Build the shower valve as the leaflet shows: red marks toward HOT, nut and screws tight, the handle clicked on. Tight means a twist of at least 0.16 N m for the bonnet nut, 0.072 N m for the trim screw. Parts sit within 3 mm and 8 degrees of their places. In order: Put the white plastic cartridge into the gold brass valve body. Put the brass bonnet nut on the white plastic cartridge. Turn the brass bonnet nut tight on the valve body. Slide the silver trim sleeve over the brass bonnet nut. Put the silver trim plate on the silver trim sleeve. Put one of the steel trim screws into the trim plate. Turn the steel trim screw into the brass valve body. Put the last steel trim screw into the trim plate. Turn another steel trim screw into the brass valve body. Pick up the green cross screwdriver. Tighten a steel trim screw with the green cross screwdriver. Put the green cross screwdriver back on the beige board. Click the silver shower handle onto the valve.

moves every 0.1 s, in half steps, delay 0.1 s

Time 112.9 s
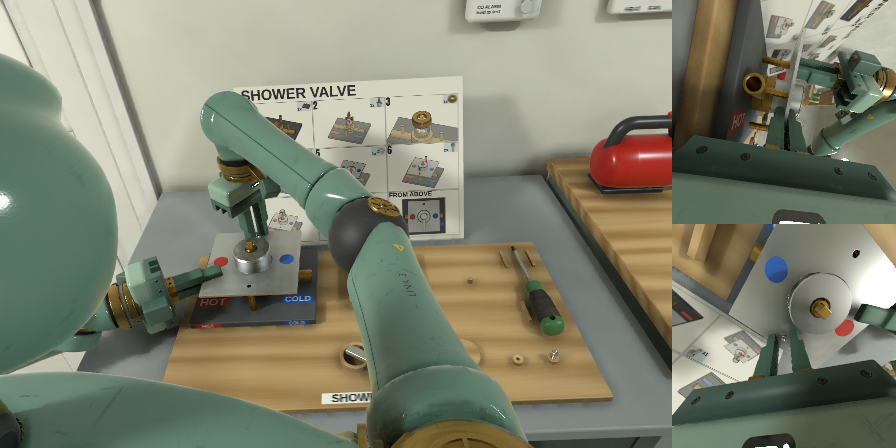C538 R456627409501600501437501422017e502585354 L445629388590501544501400500003e342619317

R501500498
hold
R501500498500500500483
hold
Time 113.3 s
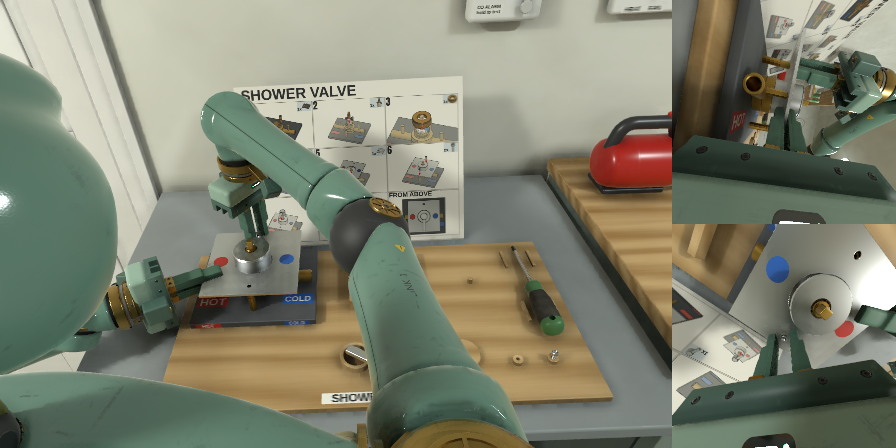C538 R456627409501600501438501421017e503585354 L445629388590501544501400500003e342619317

hold
hold
R500498500500524500500
R500498500500568500500
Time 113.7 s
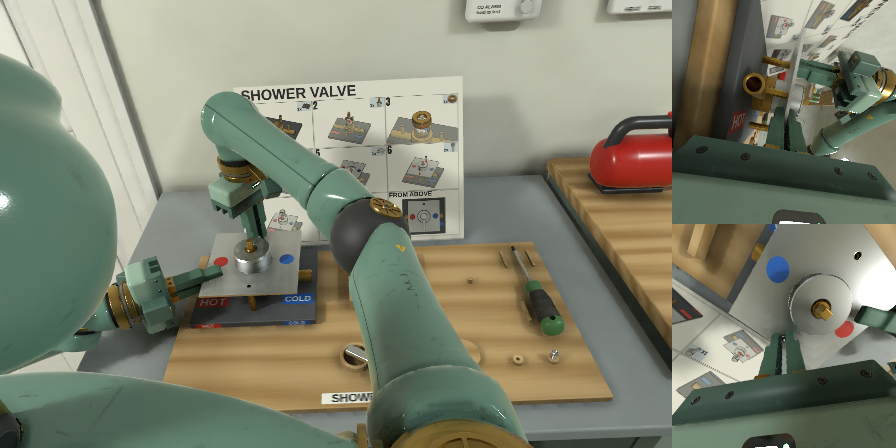C538 R456627409501600501437501422008e503585354 L445629388590501544501400500003e342619317

R500498500502600501500
R500498500502610501500e509484502
R500498497503610500500
R500498497503610500500
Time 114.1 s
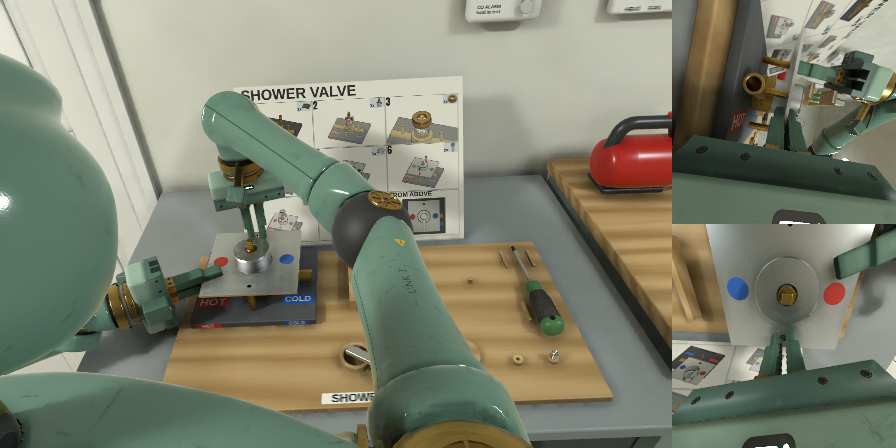C538 R457627409500600500402500481008e504583354 L445629388590501544501400500003e342619317

R500498497502610501500
R498498499502610501500
R498498499502612501500
R498498499502612501500
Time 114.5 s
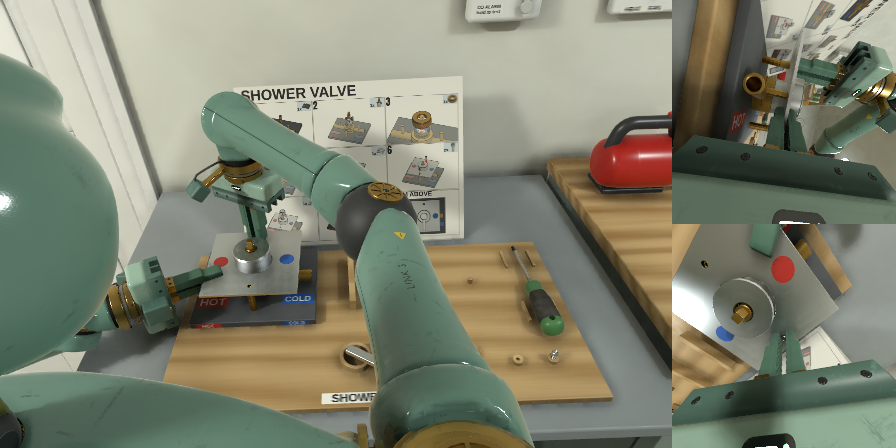C538 R457627409501600501413500549008e505580355 L445629388590501544501400500003e342619317

R498498499502612501500e503480500
R498498499502610501500
R498498499502610501500
R498498499502610501500
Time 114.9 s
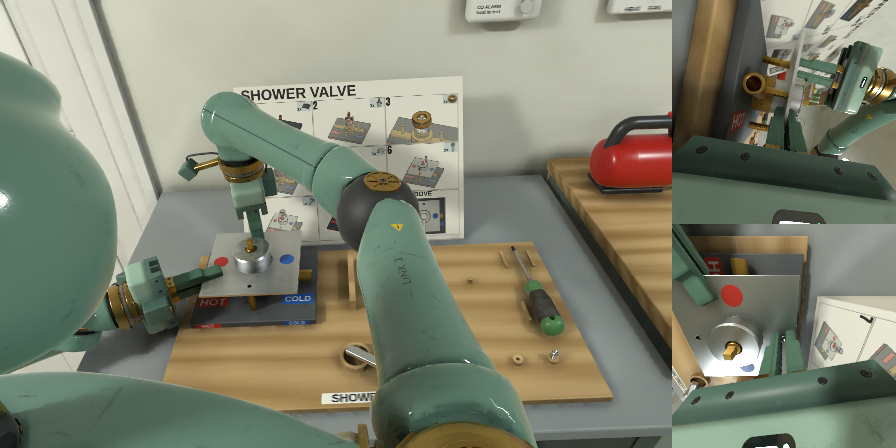C538 R457627409501600501485499599008e505577355 L445629387590501544501400500003e342619317

R498498499502612501500
R498498499502612501500
R498498499503612500500
R498498499503612500500e497476500
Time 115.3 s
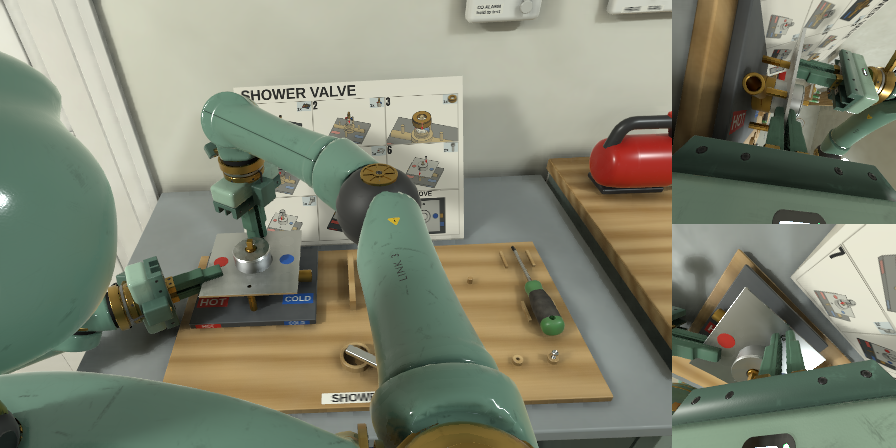C538 R457627409500600500562499579008e505574355 L445629388590501544501400500003e342619316

R498498499502612501500
R500498500502612501500
R500498500502610501500
R500498500503610500500
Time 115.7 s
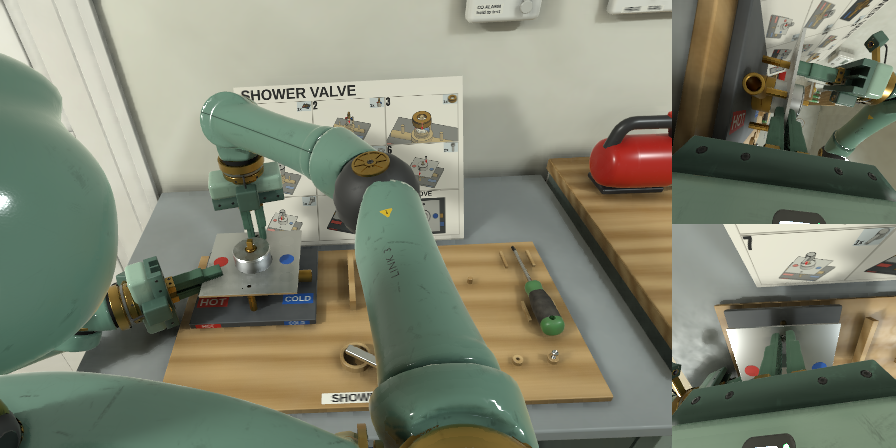C538 R457627409501600500598499520008e505570355 L445629388590501544501400500003e342619317

R500498500503610500500
R500498500503612500500
R500498500503612500500e494476495
R500498500503612500500
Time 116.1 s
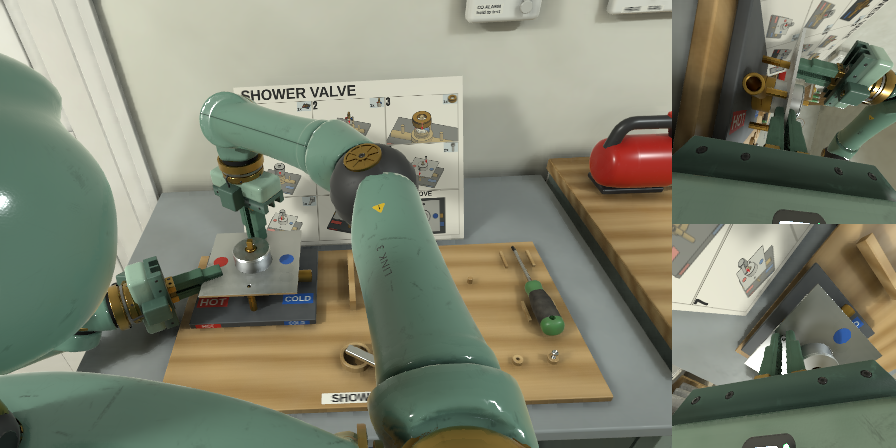C538 R456627409501600500582500443008e504567354 L445629388590501544501400500003e342619317

R500498500502588501500
R500498500502544501500
hold
hold
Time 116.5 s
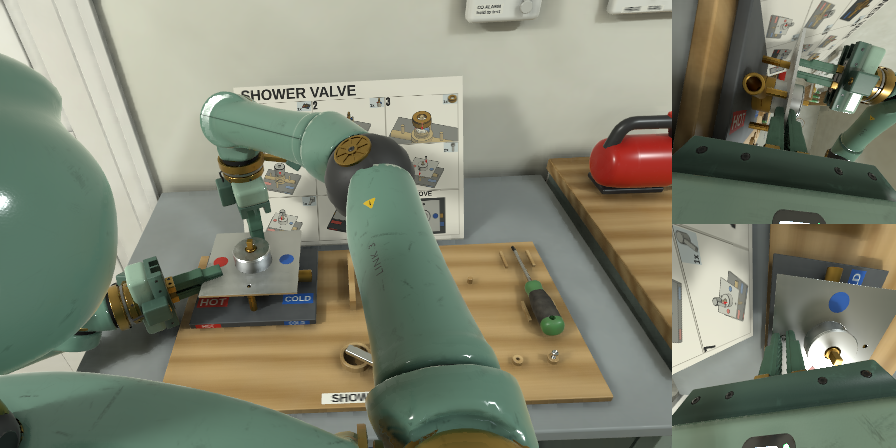C538 R456627409500600500535500406008e503564354 L445629388590501544501400500003e342619317

R501498498500500500515
R501498498500500500509
hold
hold
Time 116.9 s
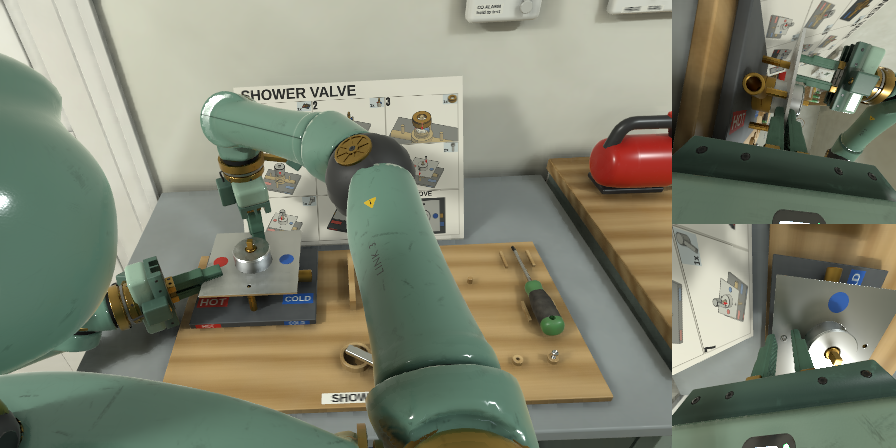C538 R456627409500600500535500406017e503564354 L445629388590501544501400500003e342619317

R500498500500492500500
R500498500500454500500
R498500499500414500500
R501500498500394500500
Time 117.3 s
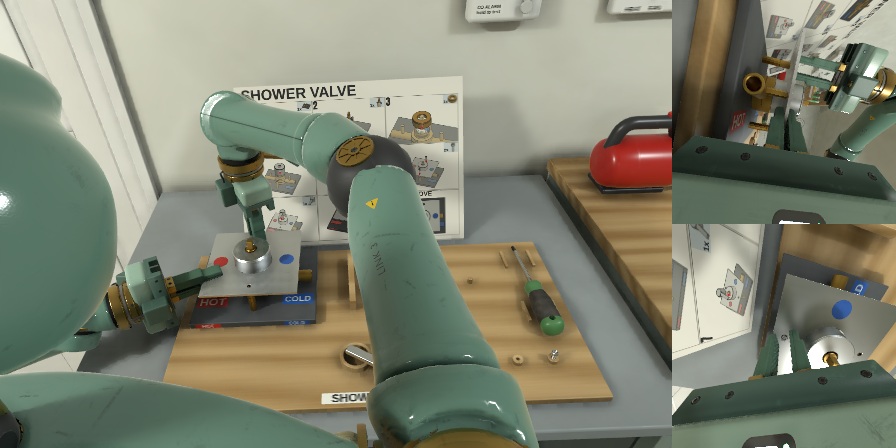C538 R456627409500600501555500416017e503565354 L445629388590501544501400500003e342619317

R501500498498390499500
R501498498498390499500e502512501
R498498499498390499500
R500498500498388499500
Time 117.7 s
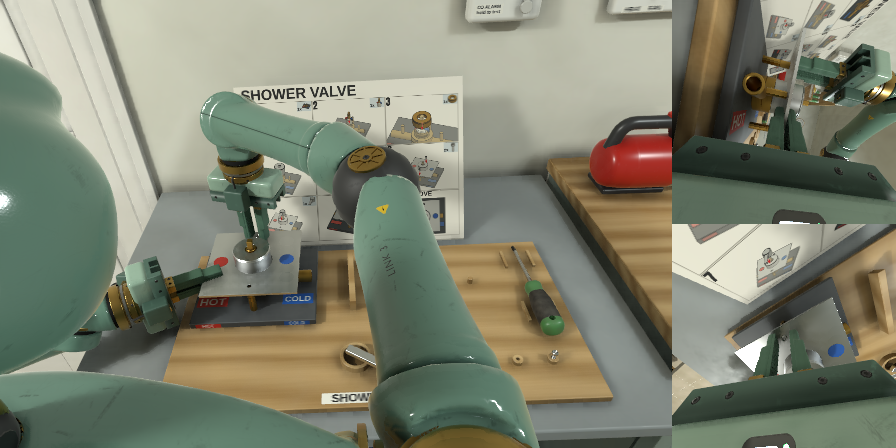C538 R456627409501600501598500480017e505568354 L445629388590501544501400500003e342619317

R498500499497388500500
R500500497497388500500
R501500498500388500500
R501500498500388500500e504510501
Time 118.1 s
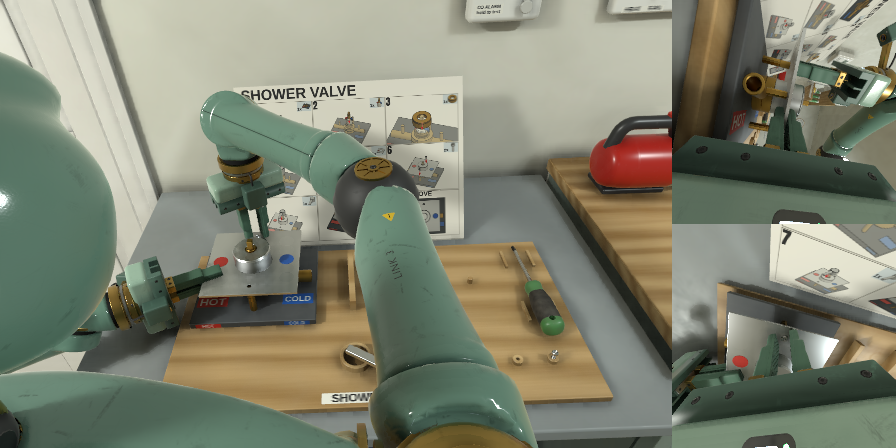C538 R456627409500600500587500549017e505572355 L445629388590501544501400500003e342619316

R500498500498390499500
R500498500498390499500
R500500497500388500500
R501500498500386500500
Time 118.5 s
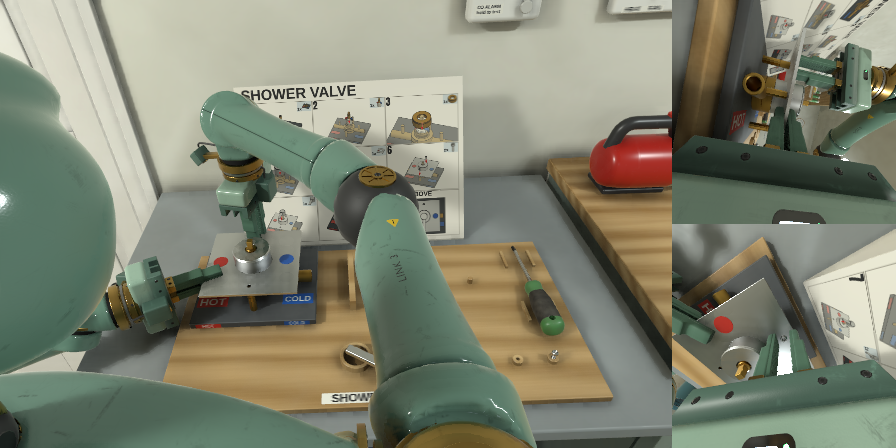C538 R456627409501600500525499597017e505575355 L445629388590501544501400500003e342619317

R501498498498388499500
R500498500498390499500
R498500499498390499500
R498500499500388500500
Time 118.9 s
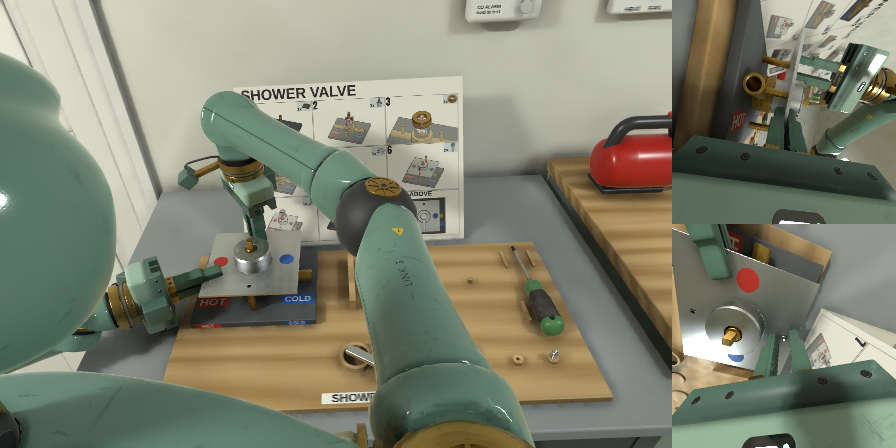C538 R457627409501600501438500578017e505579355 L445629388590501544501400500003e342619317

R500498500500390500500e500508500
R501498498498390499500
R501498498498388499500
R498500499498388499500
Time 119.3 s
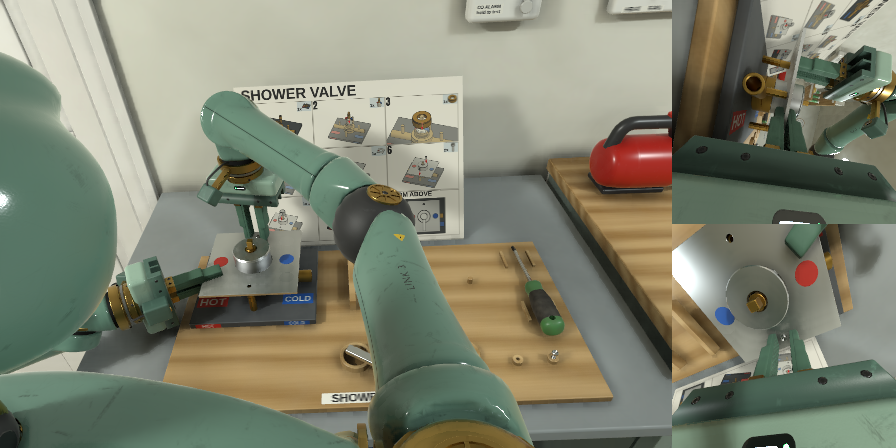C538 R456627409501600501402501520017e504581355 L445629388590501544501400500003e342619316

R500498500500388500500
R501498498497388500500
R501500498498396499500
R498500499500434500500
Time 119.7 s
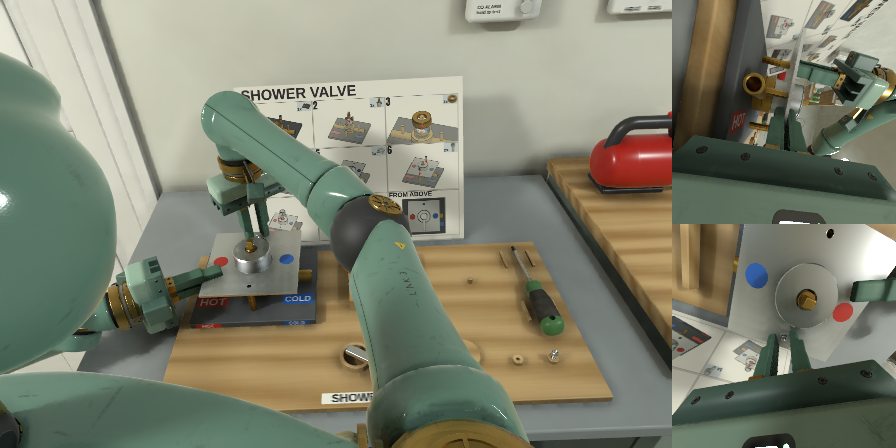C538 R457627409501600501418501442017e503584354 L445629388590501544501400500003e342619317

R498498499500474500500
hold
hold
hold
R501500498500500500483
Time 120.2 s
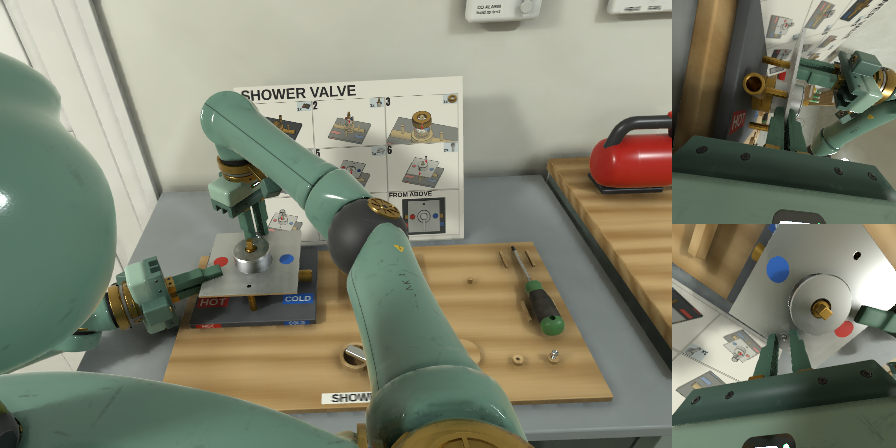C538 R456627409501600501439501421017e502585354 L445629388590501544501400500003e342619317

hold
hold
hold
R500500500502524501500
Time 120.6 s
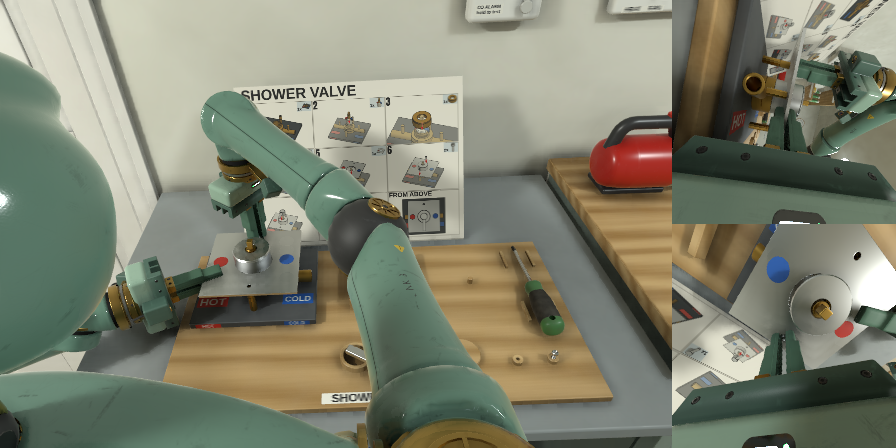C538 R456627409501600501439501421007e502585354 L445629388590501544501400500003e342619317

R500500500502568501500
R500500500502600501500e508484503
R501500498503608500500
R501500498503610500500
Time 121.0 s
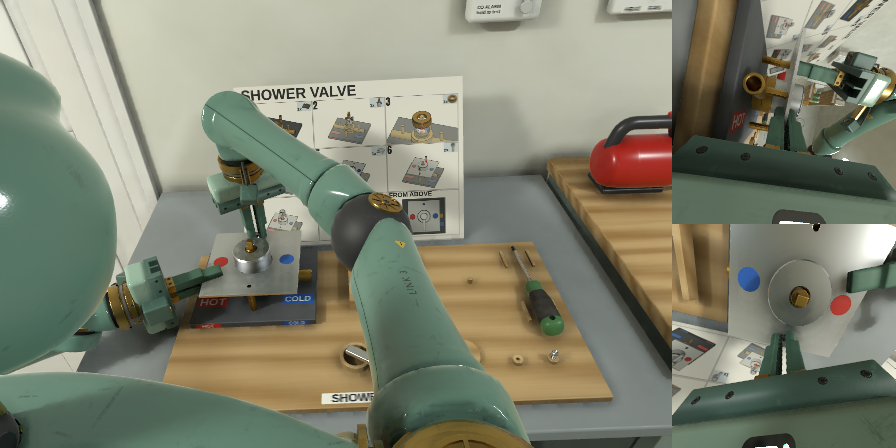C538 R456627409500600501408500462007e503583354 L445629387590501544501400500003e342619317

R500500497500612500500
R500500497500612500500
R498500499502610501500
R498500499502610501500
